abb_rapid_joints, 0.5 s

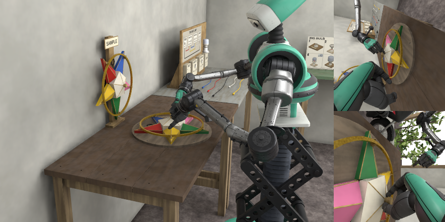R joints 30 58 -41 103 103 -51 -114, 476 -161 84, 59 28 -76, -43 90 0, 7, tips 14 30 124, 16 58 126, 7 45 63, -10 43 56, -22 42 51. L joints 12 47 -18 127 66 -60 -72, 437 125 147, 62 -8 -78, 13 99 0, 11, tips 15 -28 124, 15 -66 125, 6 -43 74, -10 -40 66, -22 -39 59. Torso joints 296. Base. Camera 215 1582 720, 16 -93 -33, -99 -17 0
T_ROB_R: MoveAbsJ [30.4,57.9,-41.1,103.1,103.3,-51.5,-114.3], vmax, fine, tool0;
T_ROB_R: g_MoveTo 6.6;
T_ROB_R: Set_thumb [14.3,29.8,124.1];
T_ROB_R: Set_index [15.7,58.3,125.6];
T_ROB_R: Set_middle [6.8,44.6,62.6];
T_ROB_R: Set_ring [-9.7,42.8,55.9];
T_ROB_R: Set_little [-21.8,41.6,50.6];
T_ROB_L: MoveAbsJ [11.9,47.0,-18.0,127.3,66.2,-60.3,-72.1], vmax, fine, tool0;
T_ROB_L: g_MoveTo 11.5;
T_ROB_L: Set_thumb [14.9,-28.2,124.3];
T_ROB_L: Set_index [15.1,-65.9,125.0];
T_ROB_L: Set_middle [6.2,-43.4,74.1];
T_ROB_L: Set_ring [-9.8,-40.4,65.9];
T_ROB_L: Set_little [-21.6,-38.8,59.5];
Set_torso [296.0];
Set_base [0.0,0.0,0.0];

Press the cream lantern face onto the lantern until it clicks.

T_ROB_R: MoveAbsJ [30.0,56.2,-41.7,100.6,103.0,-51.5,-116.1], vmax, fine, tool0;
T_ROB_R: g_MoveTo 0.0;
T_ROB_R: Set_thumb [16.2,38.7,122.0];
T_ROB_R: Set_index [17.8,48.8,122.6];
T_ROB_R: Set_middle [6.8,44.6,62.4];
T_ROB_R: Set_ring [-9.8,43.0,55.8];
T_ROB_R: Set_little [-21.1,40.8,51.3];
T_ROB_L: MoveAbsJ [12.5,46.7,-18.3,126.7,66.3,-60.6,-72.2], vmax, fine, tool0;
T_ROB_L: g_MoveTo 11.2;
T_ROB_L: Set_thumb [15.0,-28.0,124.3];
T_ROB_L: Set_index [15.0,-65.7,125.0];
T_ROB_L: Set_middle [6.3,-43.5,74.0];
T_ROB_L: Set_ring [-9.9,-41.2,65.2];
T_ROB_L: Set_little [-21.2,-39.3,59.1];
Set_base [0.0,0.1,0.0];
